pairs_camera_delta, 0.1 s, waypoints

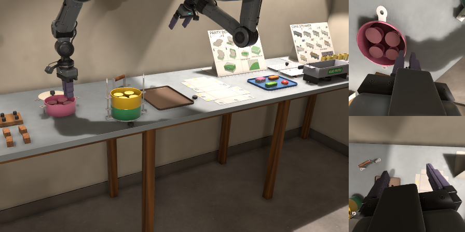R 20 -500 1941, -43 58 70, 71 -26 65, 94. L -471 -97 1568, -3 91 41, 70 31 -65, 17. Base. Camera 1469, 4 -91 -41

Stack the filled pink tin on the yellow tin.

R: position x=+0 y=+0 z=+0 rotation rx=-0.3 ry=+0.2 rz=+0.0 | L: position x=-9 y=+12 z=+1 rotation rx=-0.2 ry=-0.7 rz=+0.1 | base forward=+0 left=+0 turn_left=+0.0
